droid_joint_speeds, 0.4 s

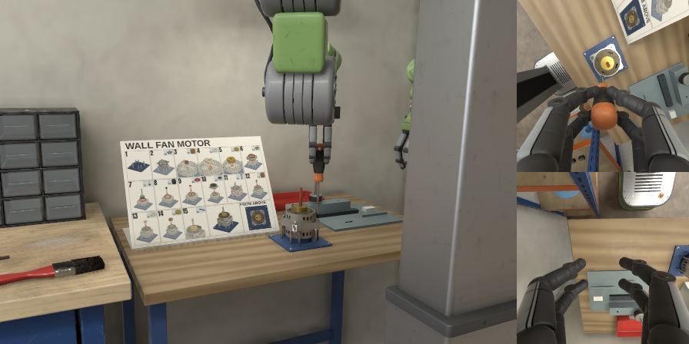R joints 29 -15 87 36 53 -139 -65, 457 -403 206, 0 0 -100, 0 100 0, 48, tips 19 -32 146, 18 32 147, -18 32 147, -18 -32 147. L joints -36 13 71 24 128 137 -46, 495 -105 236, 0 -1 -100, 87 -50 0, 8, tips 19 13 146, 18 -11 146, -18 -11 146, -18 12 146. Torso joints 840. Base. Camera -519 538 423, 89 -41 -19, -42 -91 1

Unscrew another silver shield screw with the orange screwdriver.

[0.00, 0.00, 0.00, 0.00, 0.00, 0.00, 0.00, 0.62, 0.000, 0.000, 0.000, 0.000, 0.000, 0.000, 0.000, 0.000, 0.000, 0.000, 0.000, 0.000, -0.01, 0.06, -0.35, 0.44, -0.24, 0.31, 1.85, 1.00, 0.000, 0.000, 0.000, 0.000, 0.000, 0.000, 0.000, 0.000, 0.000, 0.000, 0.000, 0.000, 0.000, 0.000, 0.000, 0.000]
